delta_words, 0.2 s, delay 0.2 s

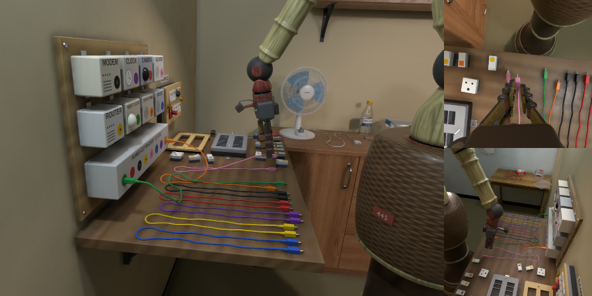R 174 319 967, 19 98 1, 4 0 -100, 11. Base. Camera 405, 1 31 95, 100 -4 0

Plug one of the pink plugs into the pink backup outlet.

R left 51 up 89 near 20 ccw 25 tipright 1 close 11 B500500500
